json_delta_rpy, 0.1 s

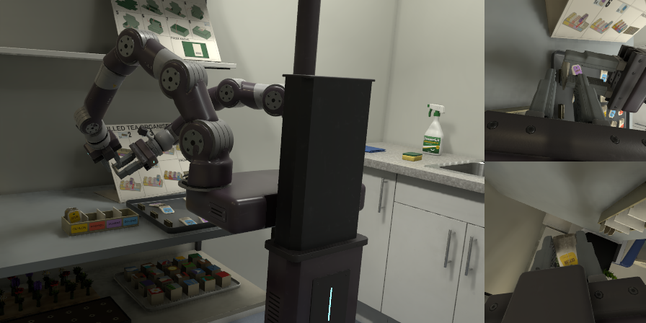R 568 211 144, 16 82 -55, -85 -17 -50, 30. L 543 243 174, 51 -51 -69, -14 -84 52, 27. Base. Camera -887 774 475, 79 -58 -18, -58 -81 5

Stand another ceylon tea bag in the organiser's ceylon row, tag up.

{"right": {"grip": 0.29}, "left": {"position": {"x": 0.2, "y": -0.5, "z": -0.5}, "grip": 0.07}}
